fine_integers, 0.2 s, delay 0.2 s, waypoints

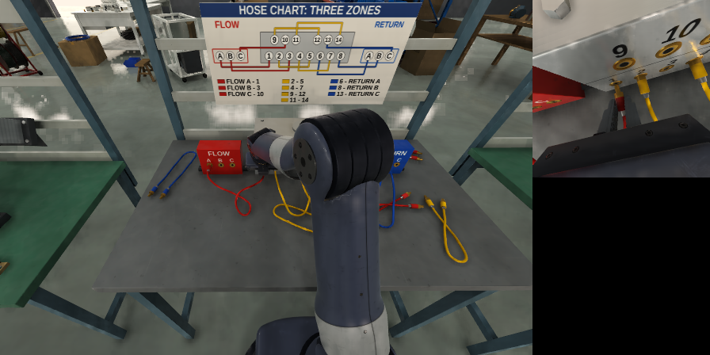R 615 162 56, 49 -1 -87, 0 -100 1, 15. Base. Head 0 44. Camera 24 154 585, 72 0 -69, 0 -100 0
61487,16164,5595,30353,12,7880,1494,0,0,0,-19,7616

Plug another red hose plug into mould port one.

62288,16190,5597,30352,28,7887,0,25,-3,6,-37,7625
